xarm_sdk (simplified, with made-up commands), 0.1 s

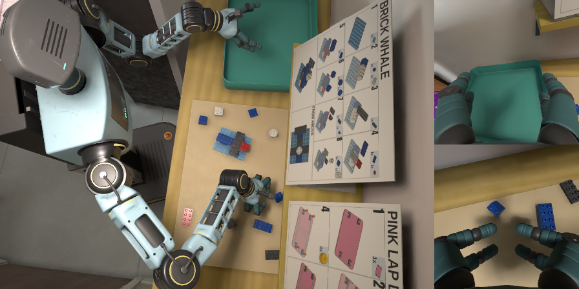R 473 -377 70, 44 -31 -84, -58 -81 0, 24, tips 19 -20 109, 19 20 109, -19 20 109, -19 -21 109. L 577 154 277, 88 -7 -47, -22 -93 -28, 112, tips 19 66 131, 19 -66 131, -19 -66 131, -19 66 131. Base. Camera 308 -390 1147, 5 22 -97, 96 -27 -1
right.set_servo_cartesian([472.6, -377.0, 70.4, -179.9, -32.6, -35.6])
right.set_gripper_position(183)
right.move_thumb(18.6, -20.2, 108.9)
right.move_index(18.6, 20.0, 108.9)
right.move_middle(-18.6, 20.3, 108.9)
right.move_ring(-18.6, -20.6, 109.3)
left.set_servo_cartesian([576.8, 153.9, 277.0, -149.0, -56.8, -40.0])
left.set_gripper_position(850)
left.move_thumb(18.6, 66.1, 131.0)
left.move_index(18.6, -66.1, 131.0)
left.move_middle(-18.6, -66.1, 131.0)
left.move_ring(-18.6, 66.1, 131.0)
base.move(0.0, 0.0, 0.0)

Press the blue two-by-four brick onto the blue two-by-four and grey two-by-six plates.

right.set_servo_cartesian([469.6, -436.6, 61.5, -180.0, -32.1, -34.6])
right.set_gripper_position(185)
right.move_thumb(18.6, -20.4, 109.5)
right.move_index(18.6, 20.5, 109.5)
right.move_middle(-18.6, 20.2, 109.1)
right.move_ring(-18.6, -20.5, 109.0)
left.set_servo_cartesian([576.8, 153.8, 276.8, -148.9, -56.8, -40.0])
base.move(0.0, -0.1, 0.0)
